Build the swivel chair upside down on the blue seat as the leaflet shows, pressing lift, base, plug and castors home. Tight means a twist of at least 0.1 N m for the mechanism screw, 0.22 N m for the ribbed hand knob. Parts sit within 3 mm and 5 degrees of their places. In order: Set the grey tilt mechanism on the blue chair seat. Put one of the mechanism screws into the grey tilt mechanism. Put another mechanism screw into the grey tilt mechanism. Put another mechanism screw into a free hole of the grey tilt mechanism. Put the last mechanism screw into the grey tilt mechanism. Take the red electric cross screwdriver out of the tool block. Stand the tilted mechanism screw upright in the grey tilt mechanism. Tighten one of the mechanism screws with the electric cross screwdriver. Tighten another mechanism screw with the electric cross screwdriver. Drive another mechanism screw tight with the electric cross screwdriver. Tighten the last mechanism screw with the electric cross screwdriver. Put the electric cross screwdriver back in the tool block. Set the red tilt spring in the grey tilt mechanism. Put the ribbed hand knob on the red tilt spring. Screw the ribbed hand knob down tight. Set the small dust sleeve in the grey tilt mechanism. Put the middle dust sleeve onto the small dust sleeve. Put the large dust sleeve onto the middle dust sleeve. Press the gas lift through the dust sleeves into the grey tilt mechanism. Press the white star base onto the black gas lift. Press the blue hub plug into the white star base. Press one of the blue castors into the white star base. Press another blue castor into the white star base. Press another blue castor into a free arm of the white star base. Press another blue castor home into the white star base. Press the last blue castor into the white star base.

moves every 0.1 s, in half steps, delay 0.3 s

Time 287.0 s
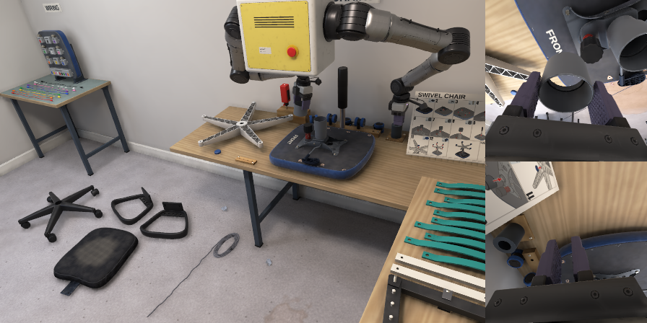C531 R653705637500600499446499416018e671604580 L548681667486599504532508406066e486639705

L540494415492554493500e623452506
L540504428487550490500e586468496
L531510450483538489500e538490491
L520510467483526489500e508498497
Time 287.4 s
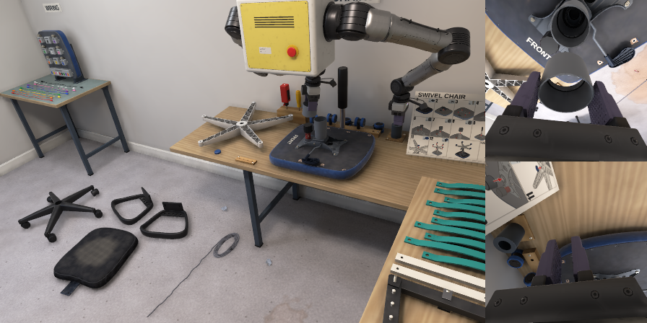C531 R653705637500600499446499416018e671604580 L558676645492599509488508401066e514631707

L510506485490514492500
hold
hold
hold
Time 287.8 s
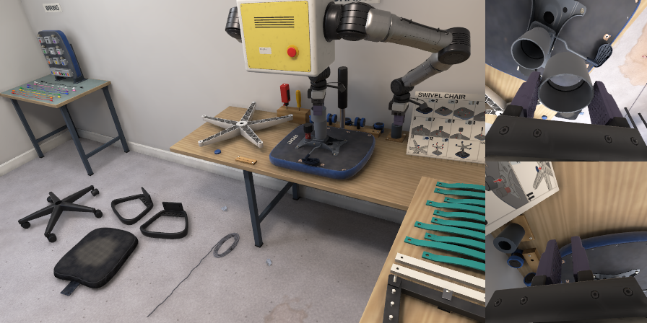C531 R653705637500600499446499416018e671604580 L562677637499600501468500405066e519630706

L502504516
L506510535499500502500
L510514551
L513516559
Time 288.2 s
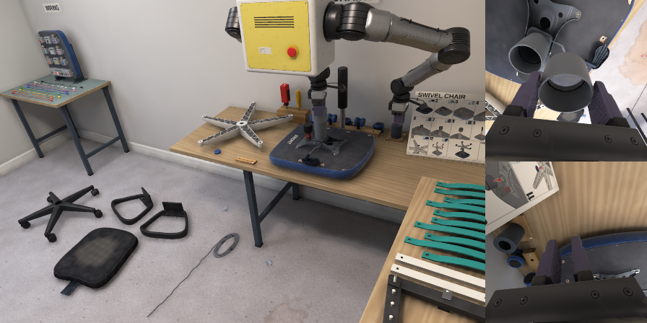C531 R653705637500600499446499416018e671604580 L562678637500600500467500406066e519629707

L512518561
L511518558502500501500
L507518537
L504516517
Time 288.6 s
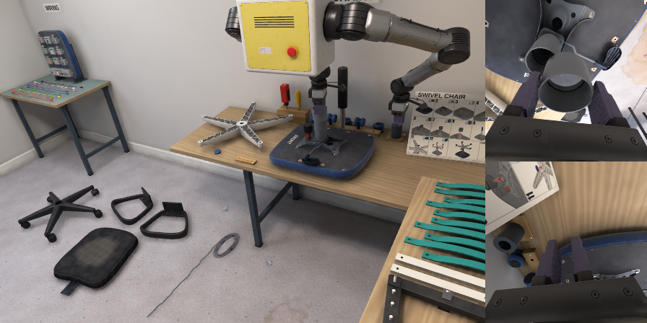C531 R653705637500600499446499416018e671604580 L565681648499600500467500406066e513626712

hold
L500502500
hold
hold
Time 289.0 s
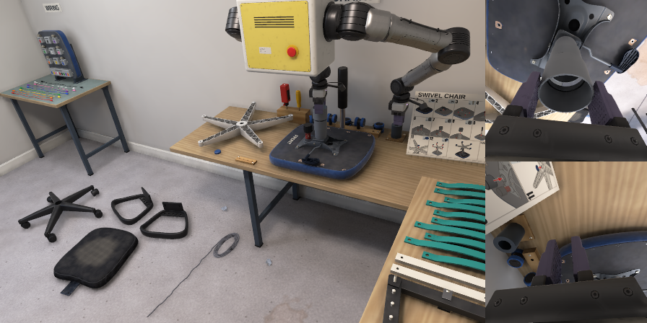C531 R653705637500600499446499416018e671604580 L566685655499600501467500406066e511625714

hold
L500502500
L500506500
L500508500499500502500
L501508498
L501510498
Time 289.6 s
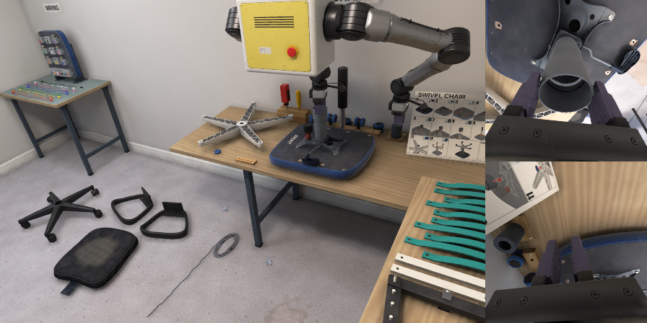C531 R653705637500600499446499416018e671604580 L566685655499600501467500406066e511625713

L498512499
L498510499
L500510500
L502508501
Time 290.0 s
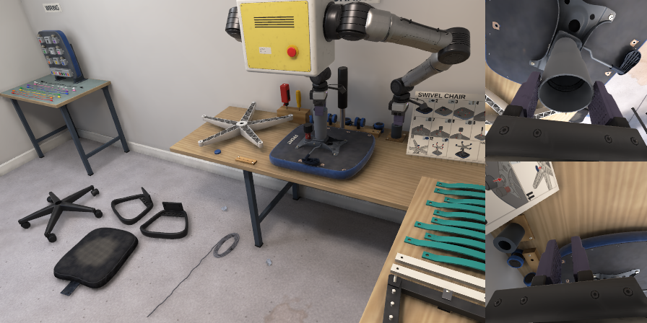C531 R653705637500600499446499416018e671604580 L566687655498600500467500406066e511626713

L500504500
L500500500
hold
hold
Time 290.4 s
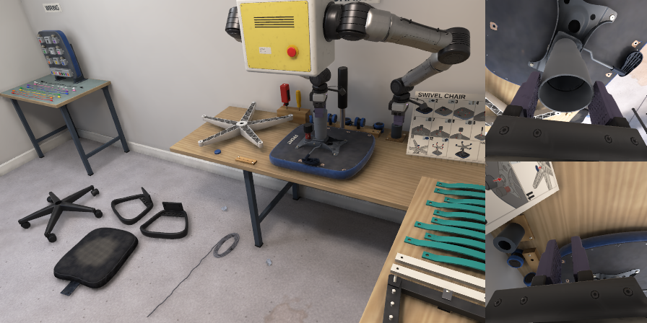C531 R653705637500600499446499416018e671604580 L566689655498600500467500406066e511627712

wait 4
L499500502
hold
L499500502
L499500502500500500512
hold
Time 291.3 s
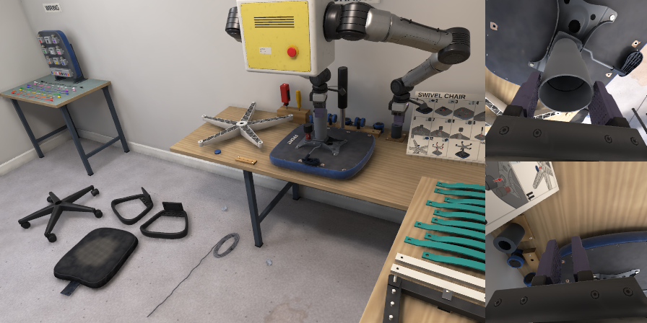C531 R653705637500600499446499416018e671604580 L566689655498600500467500406066e511626712

hold
hold
hold
hold
L501498498
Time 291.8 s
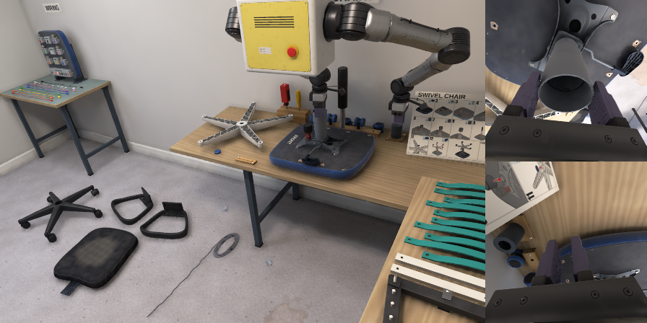C531 R653705637500600499446499416018e671604580 L566689655498600500467500406073e511626712

L501480498
L502458505500500500496
L511440532
L519428559499498502500
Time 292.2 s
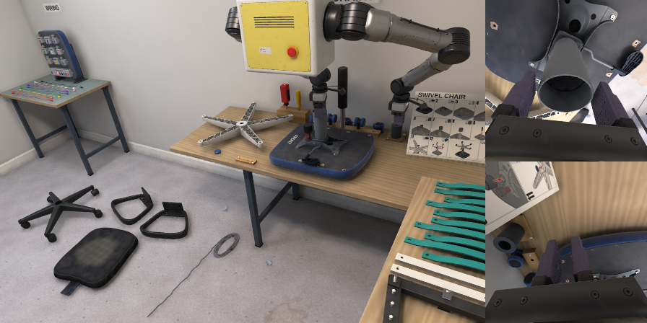C531 R653705637500600499446499416018e671604580 L566687655498600500467500406078e511626713

L525428579501498503500
L527434588502498501500
L530440592
L535444591502498501500
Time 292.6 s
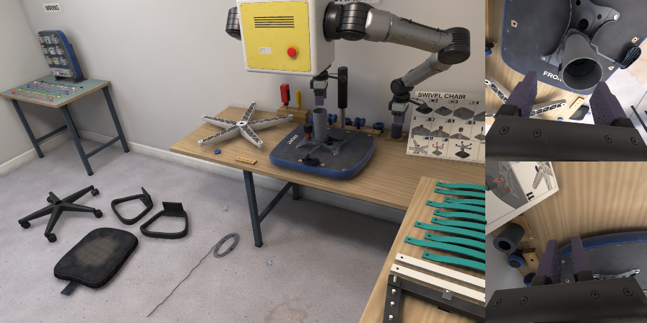C531 R653705637500600499446499416018e671604580 L570672666498600501468500405074e510616720

L541448592e499444525
L545450591499500497500
L552450590
L555454582499502497500
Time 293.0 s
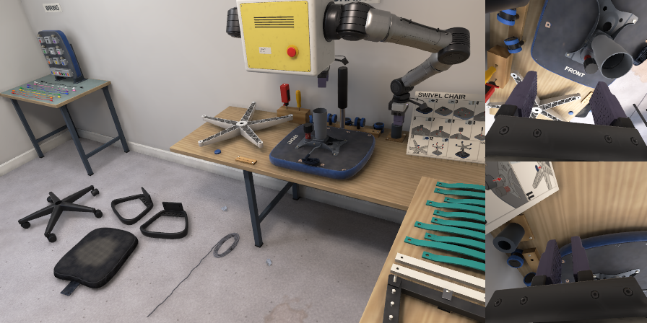C531 R653705637500600499446499416018e671604580 L577660687497600501469500405074e508604726

L551464561499502497500
L540476540499502497500
L522488520
hold
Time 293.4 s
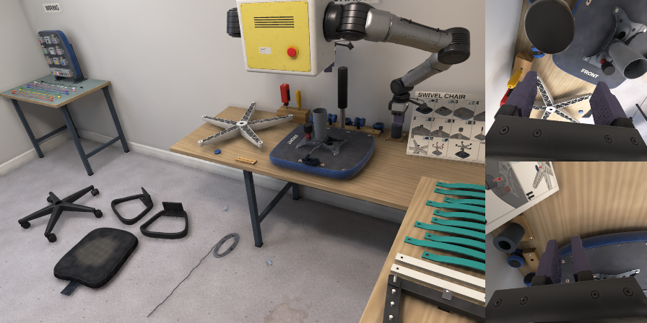C531 R653705637500600499446499416018e671604580 L589650704499600500468499405074e511596728

hold
hold
L523502492501500498486
L545502484
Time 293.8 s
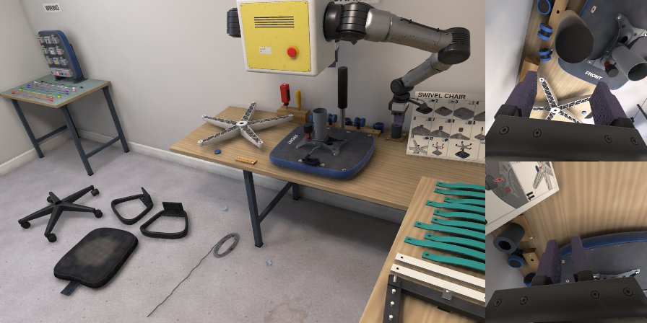C531 R653705637500600499446499416018e671604580 L592648707500600500468500405074e513595728

L556512479
L553528480
L533548487
L510560496e512524486
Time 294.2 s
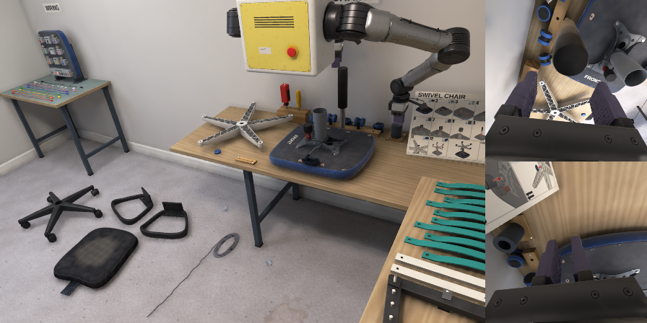C531 R653705637500600499446499416018e671604580 L601650703500600500468500405062e521596725

L497562501
L497554501
L500540500
L500522500
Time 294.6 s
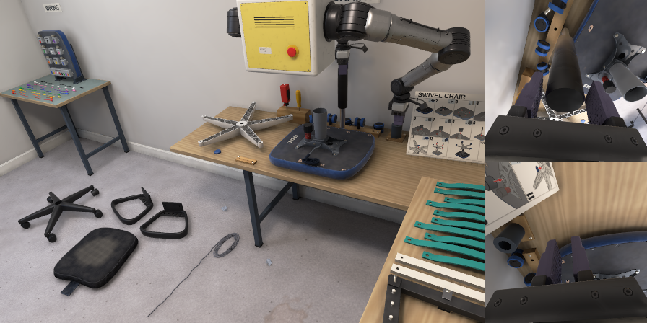C531 R653705637500600499446499416018e671604580 L604663702500600500468500405060e525602721

L500508500
L500502500
L500500500500500500460
L500500500500500500460
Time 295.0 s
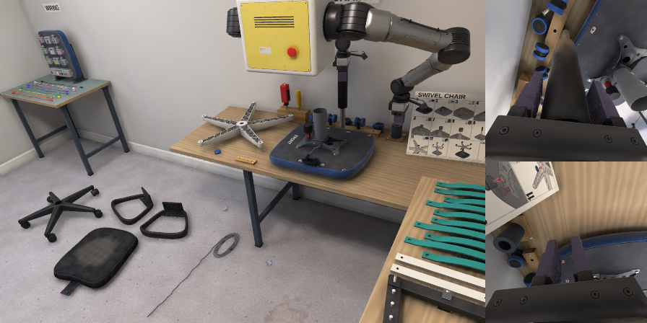C531 R653705637500600499446499416018e671604580 L604667702500600500468500405060e525605719

L500500500500500500460
L500500500500500500460
L500500500500500500460
L500500500500500500490
L500500500500500500490
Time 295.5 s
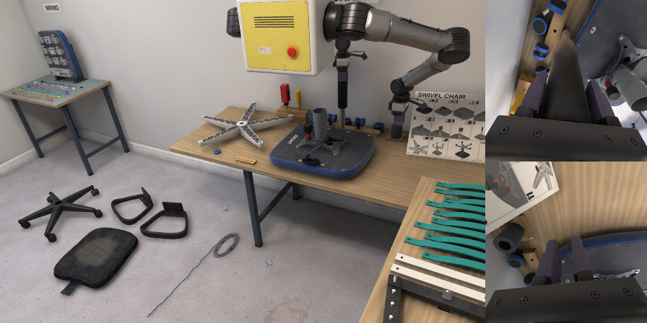C531 R653705637500600499446499416018e671604580 L604667702500600500468500405048e525605719

L500500500500500500490
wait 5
L500482500
L499458497
L497424492503500497500
L491398484504502495500
L481386473505504493500e485444526
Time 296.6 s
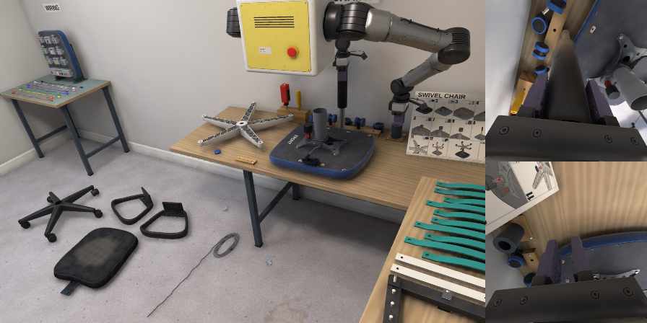C531 R652705637500600499446499416018e671604580 L603664702500600500468500405048e525603720

L472386463505504493500e486440525
L466390456505506493500e486446520
L463390453504508495500e487448516
L458396449503510497500e493448512
